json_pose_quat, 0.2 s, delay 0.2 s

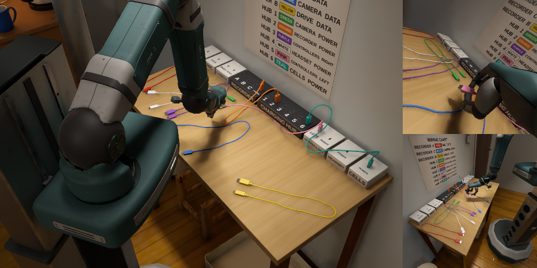R 101 541 62, -6 27 -96, 22 94 25, 5, tips 18 33 106, 18 61 107, 6 45 62. Base. Camera 442 -404 897, -29 67 -68, 94 35 -5
{"arm": {"position": [0.101, 0.541, 0.062], "rotation": [0.043, -0.106, -0.985, -0.131], "gripper": 0.005, "thumb": [0.018, 0.033, 0.106], "index": [0.018, 0.061, 0.107], "middle": [0.006, 0.045, 0.062]}, "base": [0.000, 0.000, 0.000]}

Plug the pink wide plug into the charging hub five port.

{"arm": {"position": [0.127, 0.546, 0.071], "rotation": [-0.060, -0.012, -0.993, -0.101], "gripper": 0.000, "thumb": [0.018, 0.037, 0.105], "index": [0.018, 0.058, 0.106], "middle": [0.006, 0.044, 0.063]}}
